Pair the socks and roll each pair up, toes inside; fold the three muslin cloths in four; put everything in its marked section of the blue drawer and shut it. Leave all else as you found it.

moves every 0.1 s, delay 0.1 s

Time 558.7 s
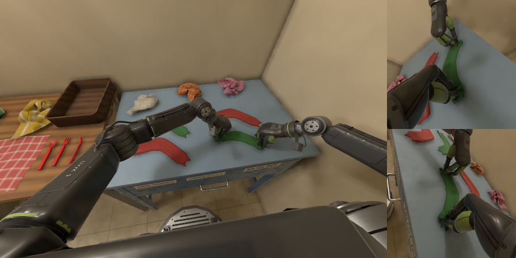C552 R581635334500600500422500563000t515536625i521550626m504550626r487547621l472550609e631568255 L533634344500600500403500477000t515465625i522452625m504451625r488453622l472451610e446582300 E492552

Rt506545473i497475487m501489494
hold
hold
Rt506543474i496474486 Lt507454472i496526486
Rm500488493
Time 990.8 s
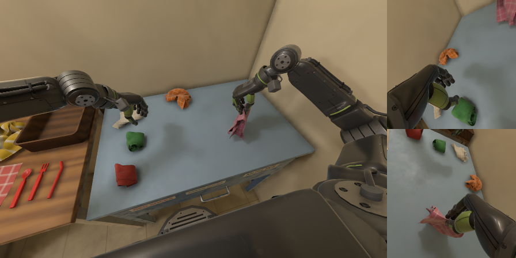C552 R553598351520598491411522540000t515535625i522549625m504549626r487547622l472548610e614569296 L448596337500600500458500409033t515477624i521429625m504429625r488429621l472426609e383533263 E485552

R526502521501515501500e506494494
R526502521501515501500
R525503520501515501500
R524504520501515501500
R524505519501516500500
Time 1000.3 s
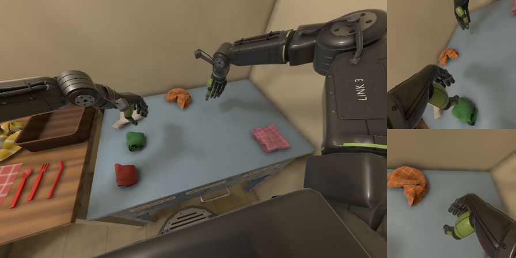C552 R519606385473594477533531589036t515521624i521572626m504572625r487572622l472574609e576527321 L449595337500600500458500409033t515477624i521429625m504429625r488429621l472426609e384533263 E485552

R500499500500500501500
R500499501501501501500
R500498502503501502500
R501496504504501503500
R501495507505502504500
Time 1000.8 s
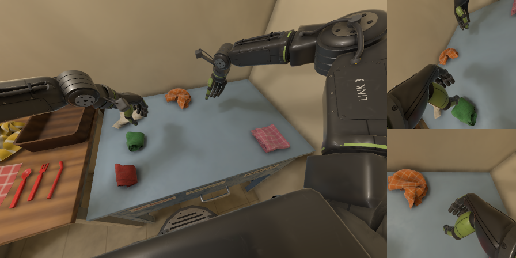C552 R519606386470593480533530590036t515521624i521572626m504572625r487572622l472574609e576527321 L449596337500600500458500409033t515477624i521429625m504429625r488429621l472426609e384533263 E485552

R501495509507503504500
R500494510508502506500
R500493511508502507500e504498498
R500491512509502508500e504498498
R499489511510502510500e506497497
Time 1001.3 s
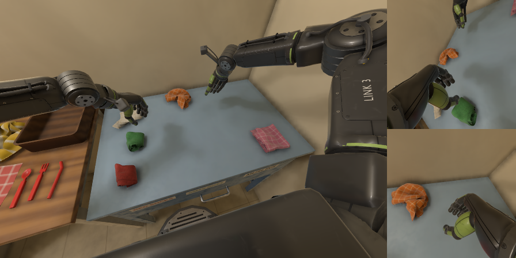C552 R519603393460591494534521592036t515521624i521572626m504572625r487572622l472574609e579526320 L449596337500600500458500409033t515477624i521429625m504429625r488429621l472426609e384533263 E485552

R499489510510501512500e508498496
R498486509510500513500e509498495
R498485506509500514500e510499495
R497483503509499515500e511498494
R497481499508497516500e513499493
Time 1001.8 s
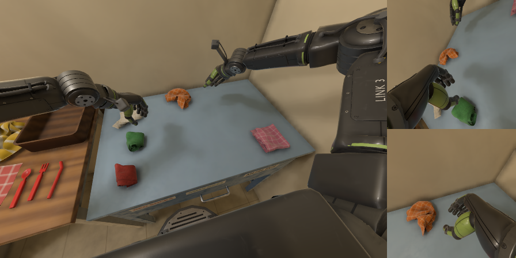C552 R517595398439579509531513594036t515521624i521572626m504572625r487572622l472574609e584525317 L449596337500600500458500409033t515477624i521429625m504429625r488429621l472426609e384533263 E485552

R500480495507495517500e515499492
R504479490507493518500e518498489
R511476484506492518500
R526475478507490516500e531499478
R543476476509491511500e538500470
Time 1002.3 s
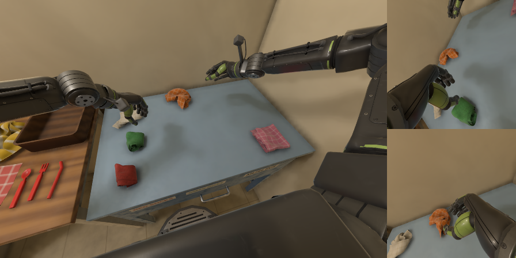C552 R520583394416554509515508598036t515521624i521572626m504572625r487572622l472574609e595523311 L449596337500600500458500409033t515477624i521429625m504429625r488429621l472426609e384533263 E485552

R555483477511494504500e540505465
R558490480513498499500e539512463
R557498482515500496500e536519463
R551505483515501494500
R541511482514501494500
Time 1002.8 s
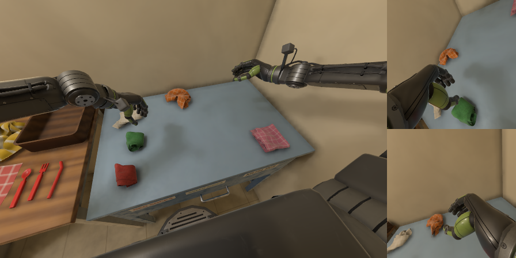C552 R549578384414550515509485598036t515521624i521572626m504572625r487572622l472574609e616528292 L448595337500600500458500409033t515477624i521429625m504429625r488429621l472426609e383533263 E485552

R529516480514501495500
R516520480514499496500
R503521481514498497500
R491520485513499499500
R484517494510502501500
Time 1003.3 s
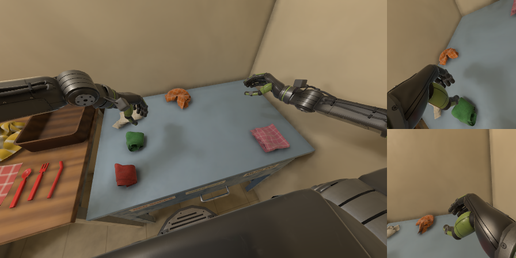C552 R559588375418550528506459591036t515521624i521572626m504572625r487572622l472574609e628552275 L448595337500600500458500409033t515477624i521429625m504429625r488429621l472426609e383533264 E485552

R481513507504506505500
R488511523495513511500
R497511534485518516500
R504513536477520519500e477538516
R507516531473520520500e477532516
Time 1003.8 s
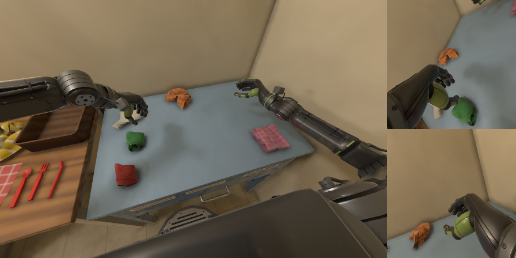C552 R554596386418538542532471590036t515521624i521572626m504572625r487572622l472574609e622581275 L448595337500600500458500409033t515477624i521429625m504429625r488429621l472426609e383533264 E485552

R505519524470517520500e477526517
R500520518470514519500e476521519
R491521512470511517500e475518521
R482522508471508515500e473516523
R472521504473504511500e470513526
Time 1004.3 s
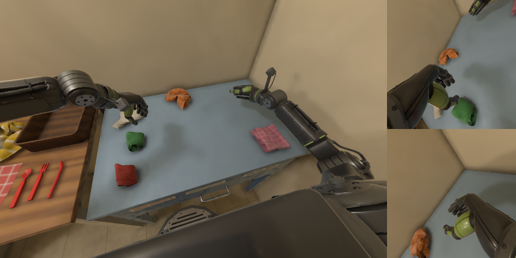C552 R552609397417534544555540573036t515521624i521572626m504572625r487572622l472574609e606596287 L448595337500600500458500409033t515477624i521429625m504429625r488429621l472426609e383533263 E485552

R463518500475500506500e467509529
R456515498477497500500e464504531
R453510497481494494500e462499533
R453505497486491490500e461496532
R456501497490490487500e462492531
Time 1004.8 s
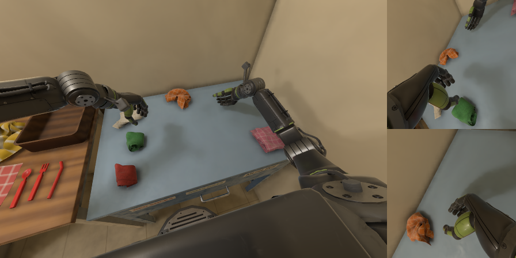C552 R531617396415547525552564556036t515521624i521572626m504572625r487572622l472574609e591599300 L448596337500600500458500409033t515477624i521429625m504429625r488429621l472426609e384533263 E485552

R459496497492490485500e464487528
R464492496494491485500e466484526
R468488496496491485500e467484522
R473486496498492485500
R476484496498493485500
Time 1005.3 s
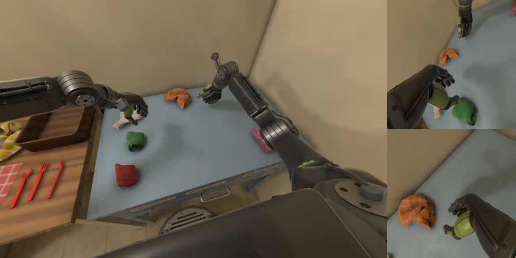C552 R511614394431572503560555559036t515521624i521572626m504572625r487572622l472574609e569590316 L449596337500600500458500409033t515477624i521429625m504429625r488429621l472426609e384533263 E485552

R480484496499495487500
R483483496499496488500
R486484496499496489500
R489484496500497490500
R491485496501497491500
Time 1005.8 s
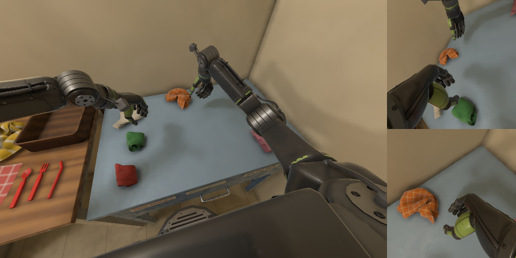C552 R502606392449586497566541563036t515521624i521572626m504572625r487572622l472574609e558580322 L449596337500600500458500409033t515477624i521429625m504429625r488429621l472426609e384533263 E485552

R493487496501498493500
R495490497500499495500
R497492498500499496500
R498495498
R500497499500500499500
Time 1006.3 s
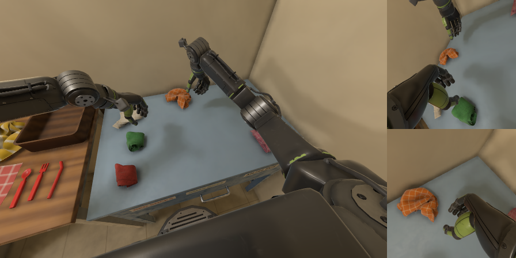C552 R500602391458591496568535565036t515521624i521572626m504572625r487572622l472574609e553576324 L449596337500600500458500409033t515477624i521429625m504429625r488429621l472426609e384533263 E485552

R501498499
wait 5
R501499499
hold
R501499499
hold
R501499499
Rt500502500i500499500r500497500l500497500
R500500499t501513498i500493499m500497499
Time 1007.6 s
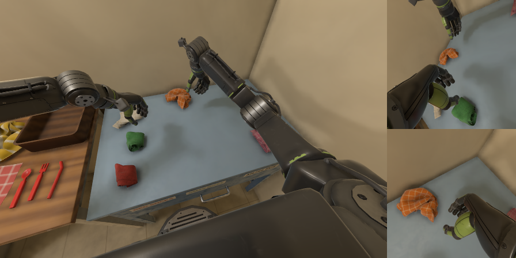C552 R500602391458591496568534564035t515522624i521572626m504572625r487572622l472574609e553576324 L449596337500600500458500409033t515477624i521429625m504429625r488429621l472426609e384533263 E485552

R499502499500501500500t500503500i500498500m500499500
R498504499501502499500t501516496i500491498m500495499
R497505500501503499500t499496501i500501500m500499500
R496507500501503499500
R495509500501504499500m500501501
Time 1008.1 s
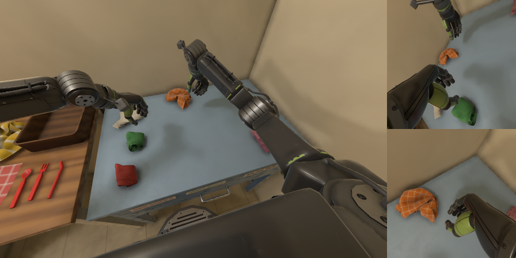C552 R499604392459591498571533562021t516531623i521566625m504568625r487569622l472571609e552577324 L449596337500600500458500409033t515477624i521429625m504429625r488429621l472426609e384533263 E485552

R494511501501505499500
R493512501501506498500
R492513500501506498500
R492514501502506499500
R493514501502506499500
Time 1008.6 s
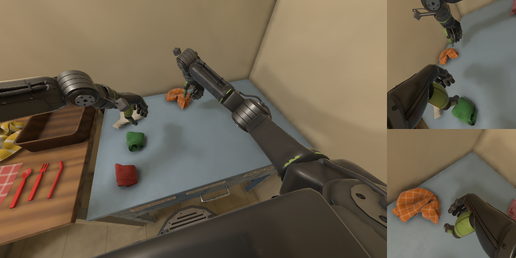C552 R495611393462592504578530556029t515525624i521568625m504569625r487569622l472571609e546578323 L449596337500600500458500409033t515477624i521429625m504429625r488429621l472426609e384533263 E485552

R493514501501505498500
R493514501501504498500
R493513501501504499500
R493514500501503499500
R493514500501503500500
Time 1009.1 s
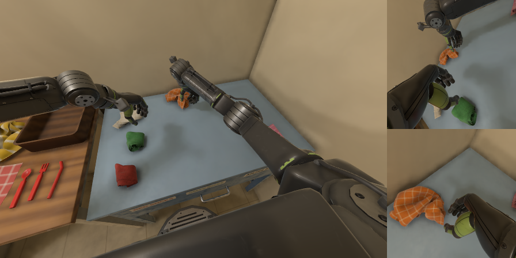C552 R491620394465593509583527549029t515525624i521568625m504569625r487569622l472571609e540580322 L449596337500600500458500409033t515477624i521429625m504429625r488429621l472426609e384533263 E485552

R494513500501502500500
R494512500
R495511500
R496509500
R496507499
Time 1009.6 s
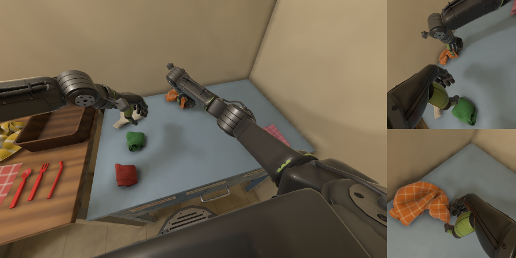C552 R487627395465593510584526548029t515525624i521568625m504569625r487569622l472571609e534581320 L449596337500600500458500409033t515477624i521429625m504429625r488429621l472426609e384533263 E485552

R497505499
R498503499
R499501499
hold
hold
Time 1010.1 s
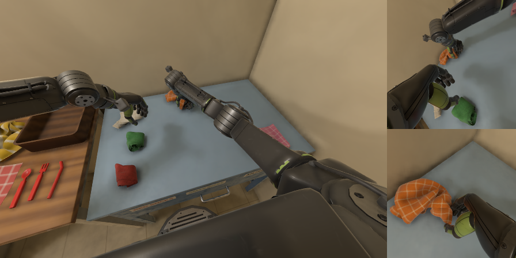C552 R486630395466593510584526548029t515525624i521568625m504569625r487569622l472571609e532581319 L449596337501600500458500409033t515477624i521429625m504429625r488429621l472426609e384533263 E485552

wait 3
R502499499
hold
hold
R502498498501500500500
R502498498502501501500
R502499498504501502500
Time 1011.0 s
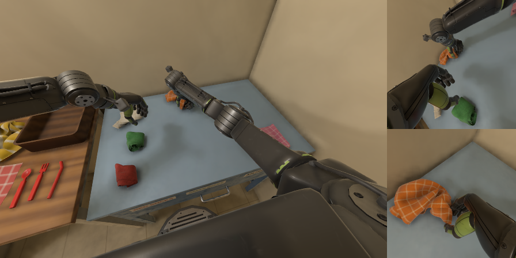C552 R486629395465593512584525548029t515525624i521568625m504569625r487569622l472571609e533582319 L449596337501600500458500409033t515477624i521429625m504429625r488429621l472426609e384533263 E485552

R501499498507502502500
R502499498509502503500
R502499497510502504500
R502499497512503505500
R501500497515504505500
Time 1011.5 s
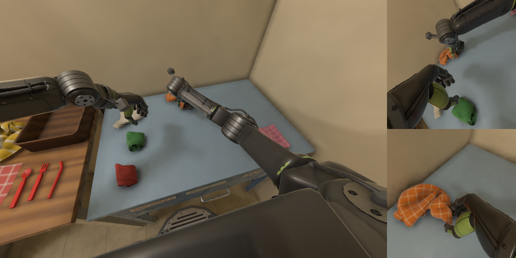C552 R486629395460587529585522548029t515525624i521568625m504569625r487569622l472571609e540590317 L449596337501600500458500409033t515477624i521429625m504429625r488429621l472426609e384533263 E485552

R502500498515504505500
R501499497515503506500
R502499497513503505500
R501500498511503504500
R501500499509502503500e506506496
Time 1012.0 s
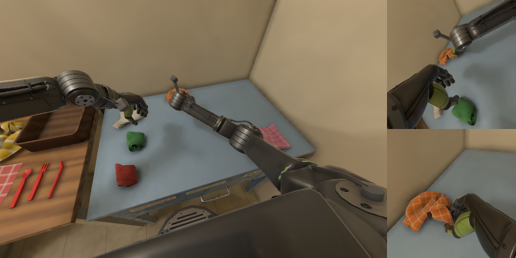C552 R486629395456574551586518549029t515525624i521568625m504569625r487569622l472571609e546597313 L449596337501600500458500409033t515477624i521429625m504429625r488429621l472426609e384533263 E485552

R501500498508501503500
R501500498505501502500
R501499499503501502500
hold
hold
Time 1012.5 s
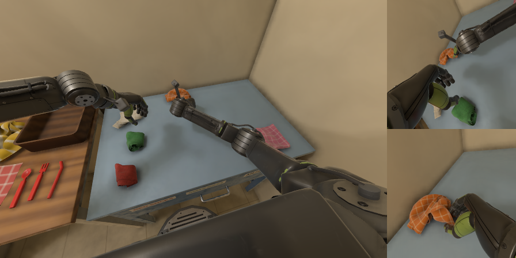C552 R486629395454566559586516549029t515525624i521568625m504569625r487569622l472571609e549600311 L449595337500600500458500409033t515477624i521429625m504429625r488429621l472426609e384533263 E485552

hold
Rt500505500i500496500m500495500r500495500l500495500
hold
Rt500505500i500496500m500494500r500495500l501495500
Rt500504500i500496500m500494500r500495500l501495500
Rt500504500i500496500m500494500r500495500l500495500
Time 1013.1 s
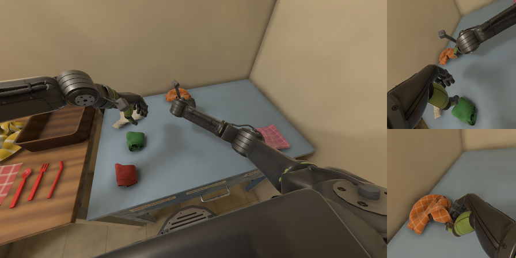C552 R486629395454566559586516549017t515531624i521564625m504562626r487563622l473565609e549600311 L449595337500600500458500409033t515477624i521429625m504429625r488429621l472426609e384533263 E485552

Rt500504500i500496500m500494500r500495500l500495500
Rt500504500i500496500m500494500r500495500l500495500
Rt500504500i500496500m500494499r500495500l500495500
Rt500504500i500496500m500494499r500495500l500495500
Rt500504500i500496500m500495500r500495500l500495500
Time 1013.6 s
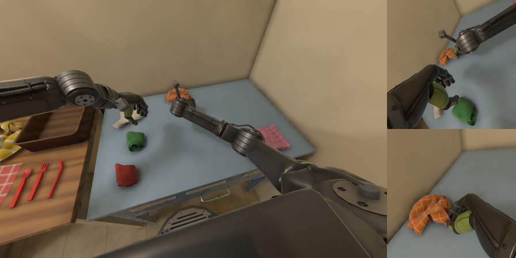C552 R486629395454566559586516549005t515536624i521558625m504554625r487556622l472558609e549600311 L449595337500600500458500409033t515477624i521429625m504429625r488429621l472426609e384533263 E485552

Rt500504500i500496500m500496500r500495500l500495500
Rt500504500i500495500m500495500r500495500l500495500
Rt500505500i500495500r500495500l500495500
Rt500506500i500494500
Rt500507499i500493498
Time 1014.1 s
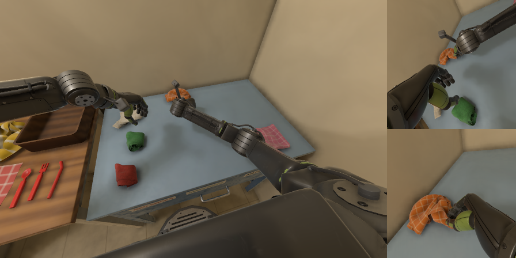C552 R486629395454566559586516549000t515539625i521553626m504548626r487548622l472550609e549600311 L449595337500600500458500409033t515477624i521429625m504429625r488429621l472426609e384533263 E485552

Ri500496499
Rt502521492i499489496m501494497
Rt504536481i498482491m501490494
Rt506546472i497475487m502486492
hold
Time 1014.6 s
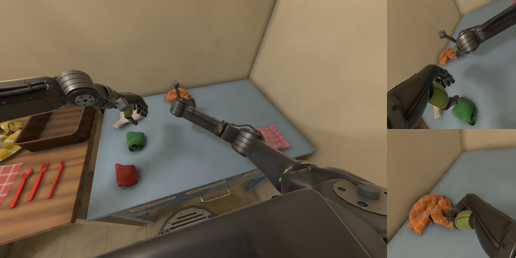C552 R486629395454566559586516549000t514544624i521550626m503547625r487547622l472549609e549600311 L449595337500600500458500409033t515477624i521429625m504429625r488429621l472426609e384533263 E485552

Rt507541474m503488493
hold
hold
hold
hold
R501498499
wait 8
R501497499
R501495498501499499500
R501492497
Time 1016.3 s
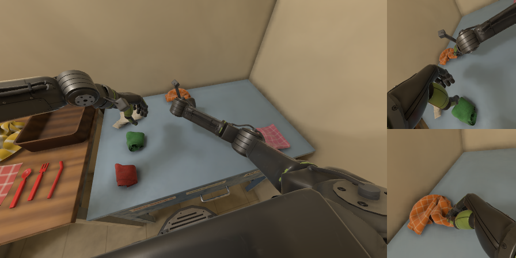C552 R486628395454566559586516549000t514545624i521551626m503547625r487547622l472549609e549600311 L449595337501600500458500409033t515477624i521429625m504429625r488429621l472426609e384533263 E485552

R502489496500498499500
R502485495500497498500
R502482495500496497500
R502479494500495497500e508492506
R503478493500495497500
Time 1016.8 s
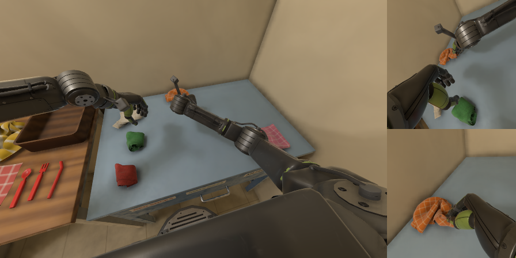C552 R487622393454568557584513553000t515546624i522552626m503547625r487547622l472549609e551599312 L449595337501600500458500409033t515477624i521429625m504429625r488429621l472426609e384533263 E485552

R502480493500496498500
R502482494500496498500
R502484495501496498500
R502487496
R501491497500498499500
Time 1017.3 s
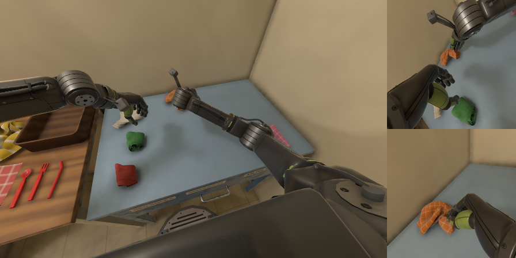C552 R488612389452570554580509559000t515546624i522552626m503547625r487547622l472549609e556596314 L449596337501600500458500409033t515477624i521429625m504429625r488429621l472426609e384533263 E485552

R501494498
hold
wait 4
R500499499
hold
R500499499
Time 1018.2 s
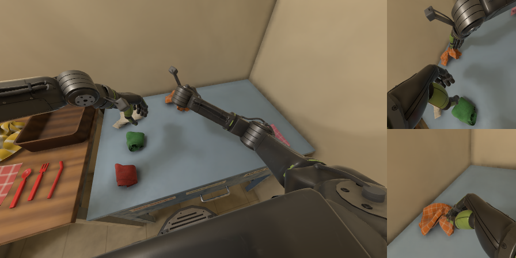C552 R487611389452570553579508560000t515546624i522552626m503547625r487547622l472549609e556595315 L449596337500600500458500409033t515477624i521429625m504429625r488429621l472426609e384533263 E485552

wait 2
R501496498
R502493498501499499500
R503488497501498498500
R503483495501497498500e506492504
R503477494502496498500e508490505
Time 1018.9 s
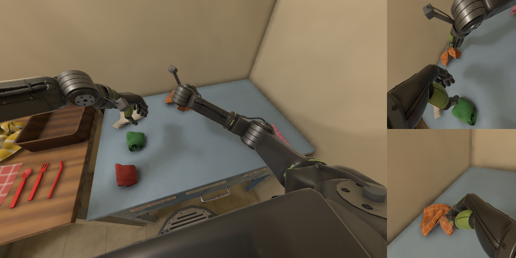C552 R488608388453571553578507562000t515546624i522552626m503547625r487547622l472549609e557594315 L449596337500600500458500409033t515477624i521429625m504429625r488429621l472426609e384533263 E485552

R505473493503495497500e509490505
R506468491503494497500e510489506
R506463489504493496500e510487507
R507461488504492495500e511485507
R508459487504491495500e512483507
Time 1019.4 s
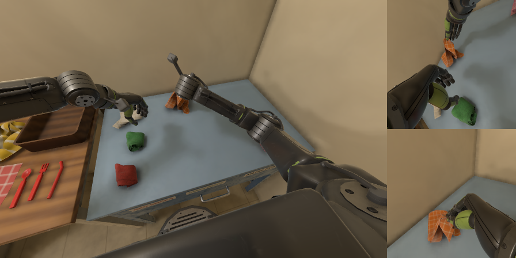C552 R490591384451571551571498570000t515546624i522552626m503547625r487547622l472549609e563587319 L449596337500600500458500409033t515477624i521429625m504429625r488429621l472426609e384533263 E485552

R508459486504490495500e513482506
R508459486505490494500e513481506
R509459485505489494500e513481505
R510460484505489494500e515481504
R510462484505489494500
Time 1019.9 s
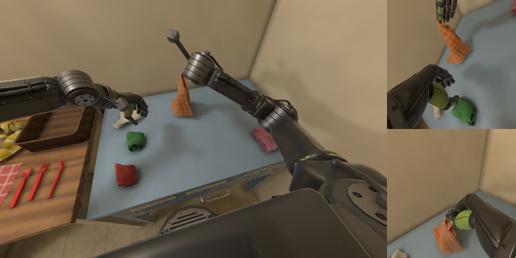C552 R494571377450572548557486581000t515546624i522552626m503547625r487547622l472549609e569578322 L449595337501600500458500409033t515477624i521429625m504429625r488429621l472426609e384533263 E485552

R510465484505489494500
R509469485505490495500
R508474487505491495500
R507479490504493496500
R505483492503494498500
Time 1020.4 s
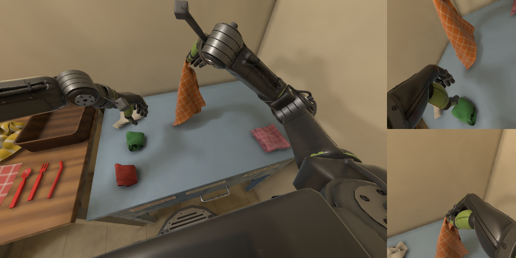C552 R499553369449573545539473588000t515546624i522552626m503547625r487547622l472549609e576570323 L449595337500600500458500409033t515477624i521429625m504429625r488429621l472426609e384533263 E485552

R504487494502495499500
R503492495501497499500
hold
hold
R500499499
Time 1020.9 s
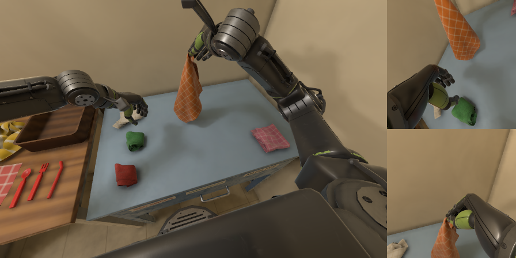C552 R500548366447573544532469590000t515546624i522552626m503547625r487547622l472549609e579567322 L449595337500600500458500409033t515477624i521429625m504429625r488429621l472426609e384533263 E485552

hold
hold
hold
hold
hold
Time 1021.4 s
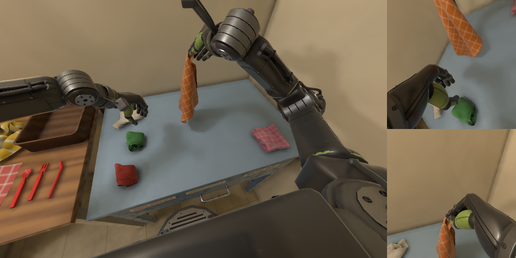C552 R500548367447573544532469590000t515546624i522552626m503547625r487547622l472549609e579567322 L449595337500600500458500409033t515477624i521429625m504429625r488429621l472426609e384533263 E485552

hold
hold
hold
hold
hold
